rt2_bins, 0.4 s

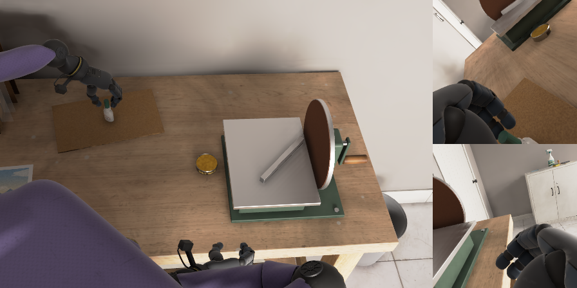R 425 -87 85, 71 42 -57, 51 -86 0, 37, tips 17 14 106, 26 66 107, 7 66 107. L 544 461 78, 3 -3 -100, -75 66 -4, 24, tips 17 -20 106, 26 -60 106, 7 -60 106. Camera -9 -339 1104, 50 36 -79, 64 -76 5

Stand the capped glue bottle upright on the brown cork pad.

0 128 128 128 128 128 128 141 128 128 128 128 128 128 128 128 128 128 129 135 128 128 128 175 128 127 128 128 129 128 128 129 128
